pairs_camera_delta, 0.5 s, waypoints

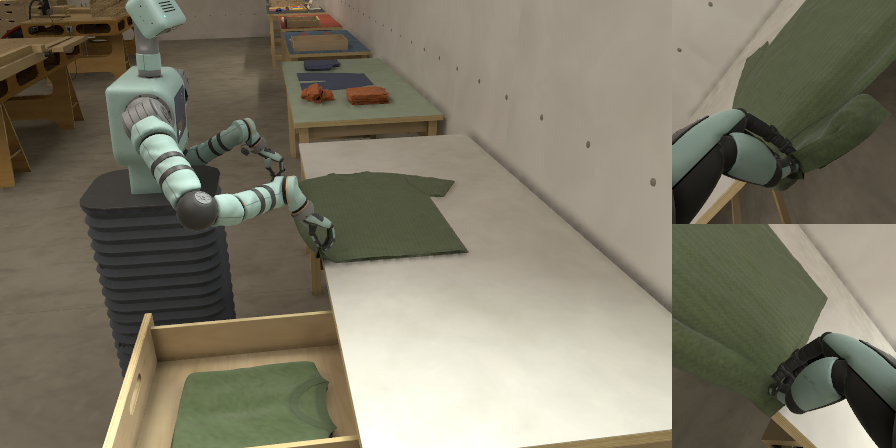R -44 61 1561, -4 90 44, 99 -2 13, 0, tips 14 37 102, 17 49 105, 4 49 105. L -219 -169 1982, 2 89 45, -99 7 -10, 0, tips 14 -38 103, 19 -49 105, 2 -42 103. Base. Camera 1594, -2 -90 -44

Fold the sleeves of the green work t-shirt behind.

R: position x=+8 y=-7 z=-4 rotation rx=-0.8 ry=-1.3 rz=+3.8 thumb thumb_x=+4 thumb_y=+29 thumb_z=-17 index index_x=-1 index_y=-23 index_z=-12 middle middle_x=+0 middle_y=-11 middle_z=-5 | L: position x=+31 y=-39 z=-14 rotation rx=+0.1 ry=-0.1 rz=+0.0 thumb thumb_x=+4 thumb_y=-30 thumb_z=-19 index index_x=-3 index_y=+25 index_z=-13 middle middle_x=+2 middle_y=+8 middle_z=-5 | base forward=+0 left=+0 turn_left=+0.0
